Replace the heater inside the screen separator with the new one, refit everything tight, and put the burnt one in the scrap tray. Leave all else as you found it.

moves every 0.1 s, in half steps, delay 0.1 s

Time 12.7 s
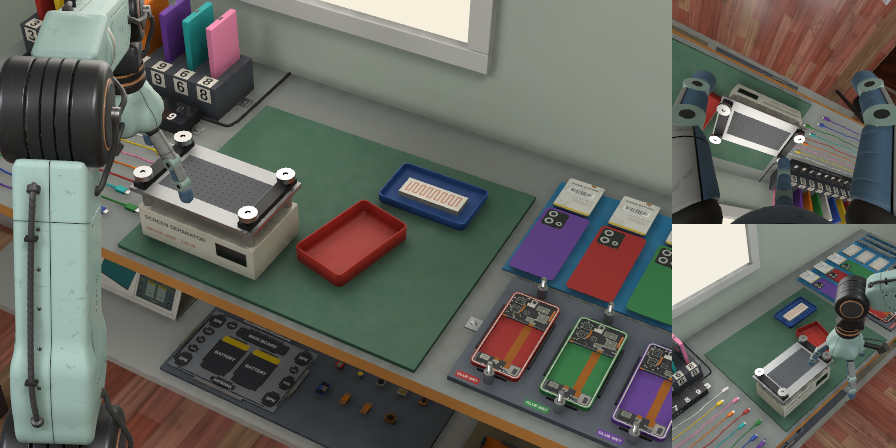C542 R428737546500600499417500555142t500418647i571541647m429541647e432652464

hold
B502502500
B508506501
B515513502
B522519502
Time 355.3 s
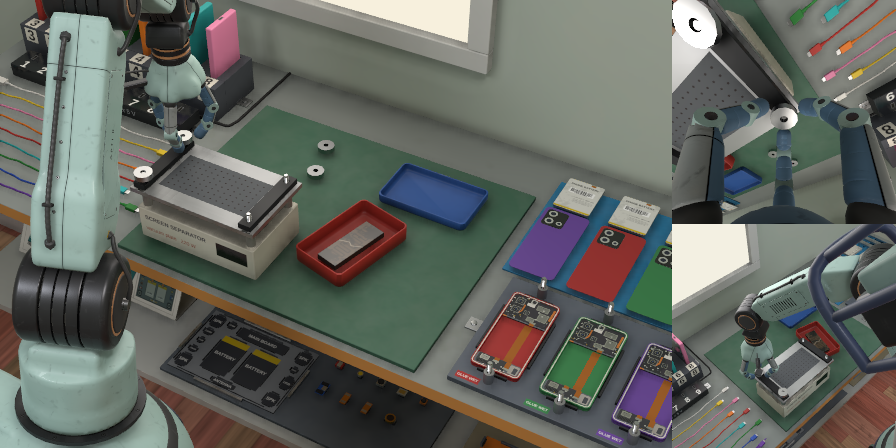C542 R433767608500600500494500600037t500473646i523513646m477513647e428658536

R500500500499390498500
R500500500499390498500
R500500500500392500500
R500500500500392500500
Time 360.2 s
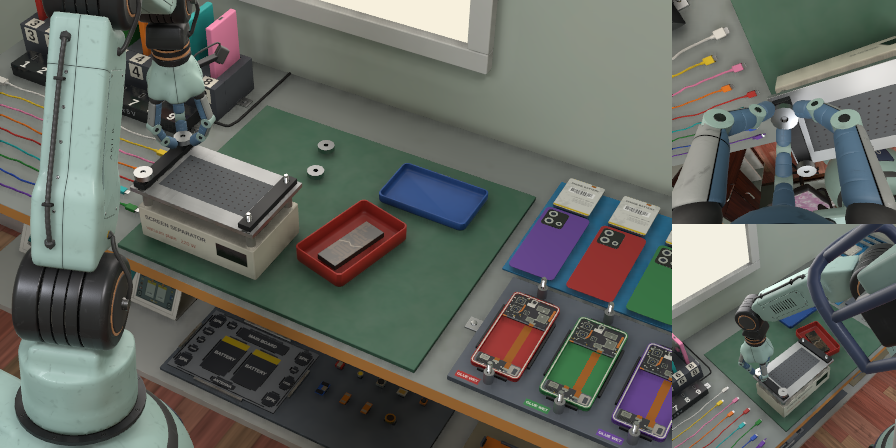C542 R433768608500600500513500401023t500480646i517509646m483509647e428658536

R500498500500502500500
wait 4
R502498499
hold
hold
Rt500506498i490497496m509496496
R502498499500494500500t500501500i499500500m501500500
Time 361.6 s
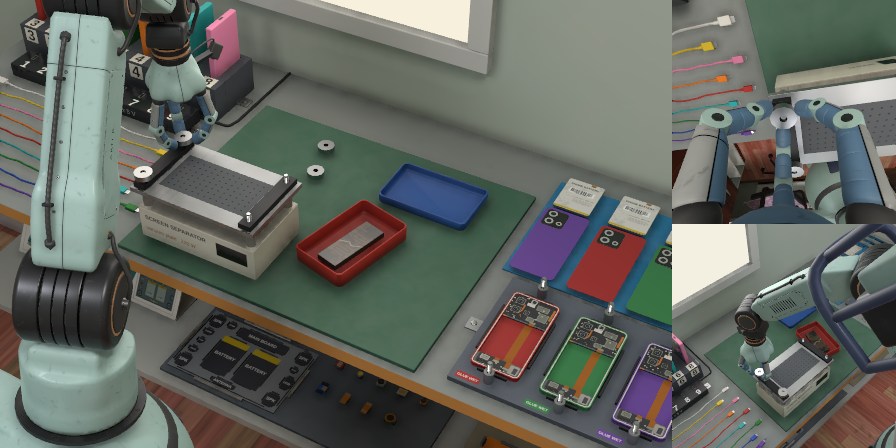C542 R433767608500600500550500413031t500476646i520511646m480511647e428658536

R500500500500392500500t500497500m497502500
R500500500500392500500
R500500500500392500500
R500500500500392500500
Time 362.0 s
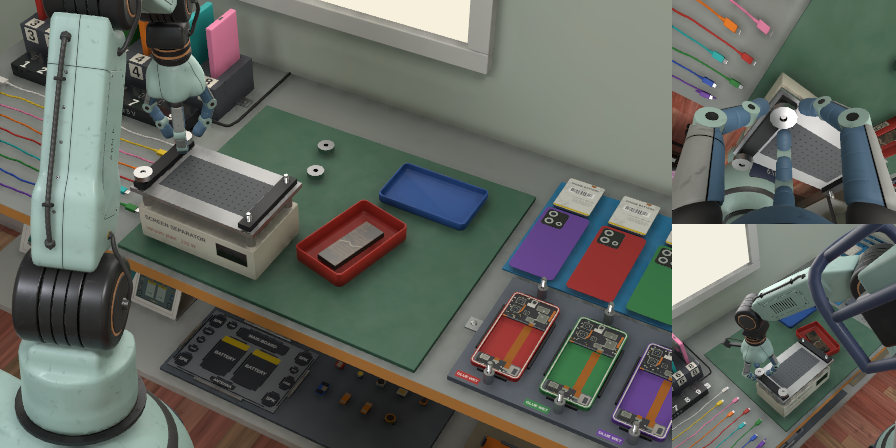C542 R433767608500600500598500478037t500474646i523513646m477513647e428658536

R500500500500392500500
R500500500502392499500
R500500500502390499500
R500500500499390498500
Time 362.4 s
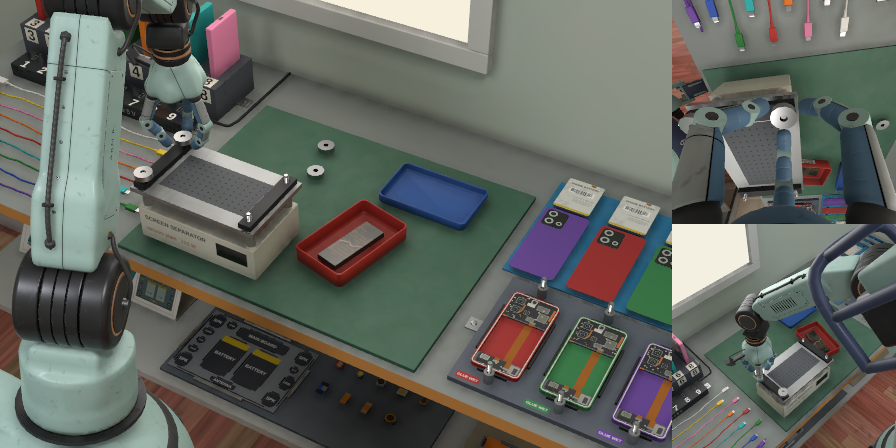C542 R433767608500600501583500556037t500474646i523513646m477513647e428658536

R500500500499390498500
R500500500499394498500
R500500500500390500500
R500500500500392500500
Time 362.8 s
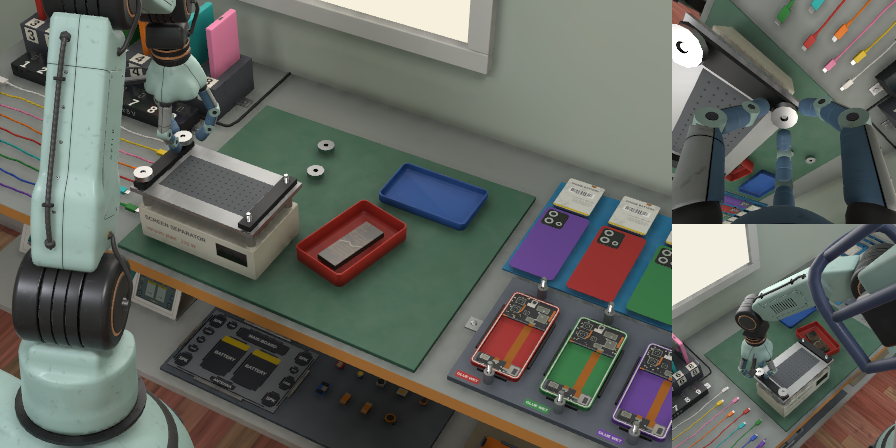C542 R433767608500600500513500599037t500474646i523513646m477513647e428658536

R500500500499392498500
R500500500499392498500
R500500500499390498500
R500500500500392500500
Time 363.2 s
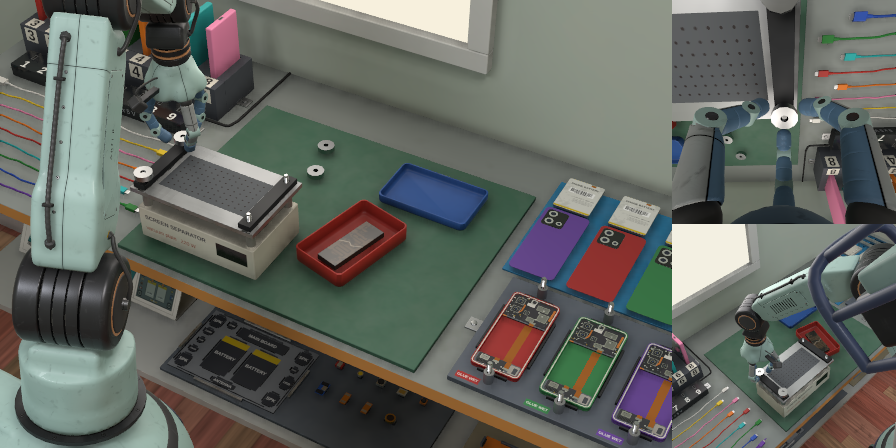C542 R433767608500600500436500577037t500474646i523513646m477513647e428658536

R500500500500392500500
R500500500499390498500
R500500500499392498500
R500500500500390500500
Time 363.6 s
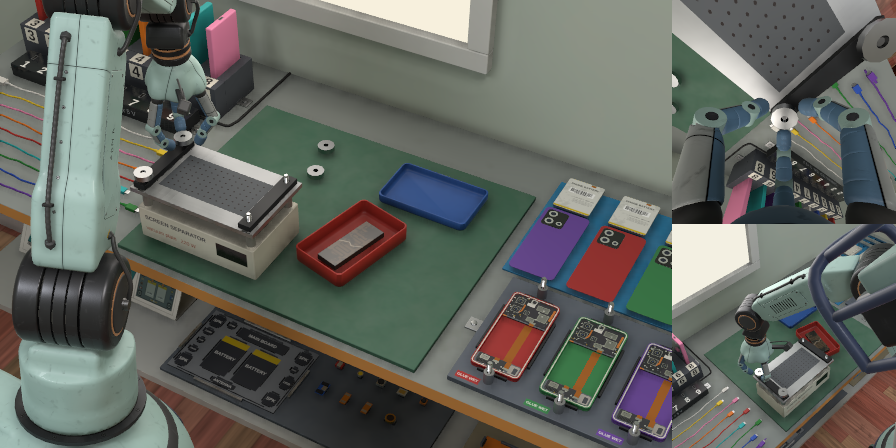C542 R433767608500600500400500505037t500474646i523513646m477513647e427658536

R500500500500390500500
R500500500500394500500
R500500500500412500500
R500500500502432499500
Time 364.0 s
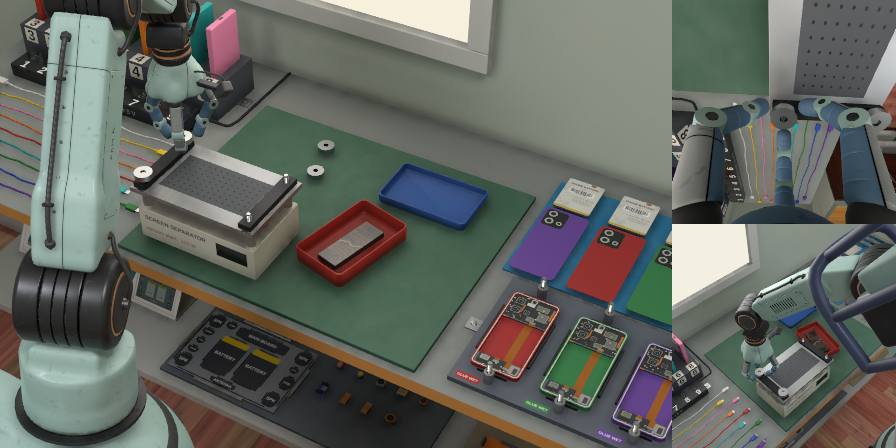C542 R433767608500600500425499434037t500474646i523513646m477513647e428658536

R500500500502462499500
R500500500500486500500
hold
R500500500
